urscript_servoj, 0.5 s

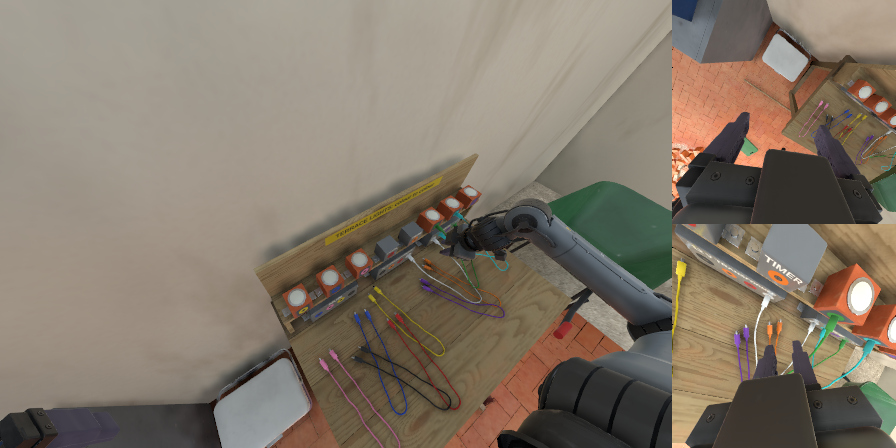R joints -45 60 48 117 -76 -30 49, 329 -573 191, 35 -17 -92, 55 -76 35, 25. L joints 162 43 -120 129 -77 53 -169, 321 210 524, 0 0 -100, 38 -92 0, 94. Torso joints 501. Base. Camera 221 -44 827, 50 -36 -79, -58 -81 0
servoj([-0.7898, 1.0404, 0.8376, 2.0424, -1.3342, -0.5244, 0.8582]) # right
rq_move(187) # right
servoj([2.8314, 0.7439, -2.1017, 2.2597, -1.3387, 0.9173, -2.9431]) # left
rq_move(0) # left
set_torso([0.501])
set_base([0.000, 0.000, 0.0000])

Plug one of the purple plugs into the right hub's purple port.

servoj([-0.8097, 0.7995, 0.7820, 1.9582, -1.1872, -0.3356, 0.7506]) # right
servoj([2.8331, 0.7429, -2.1017, 2.2581, -1.3405, 0.9191, -2.9451]) # left
set_base([0.000, 0.000, 0.0002])
